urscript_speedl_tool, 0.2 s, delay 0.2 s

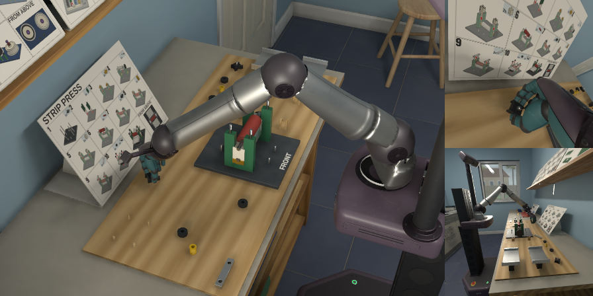R -201 1182 1237, 0 100 0, -45 0 89, 23, tips 15 27 124, 21 65 125, 4 64 125, -13 59 122, -27 61 109. Base. Camera 1237, 0 66 75, 100 0 0

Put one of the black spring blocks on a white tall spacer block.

speedl(in_tool([-0.183, -0.007, -0.128, -0.03, 0.01, 0.60]), a=5)
rq_move(233)
set_thumb([-0.002, -0.007, 0.004])
set_index([0.000, 0.007, 0.004])
set_middle([0.000, 0.000, 0.000])
set_ring([0.000, 0.000, 0.000])
set_little([0.000, 0.000, 0.000])
set_base([0.000, 0.000, 0.00])
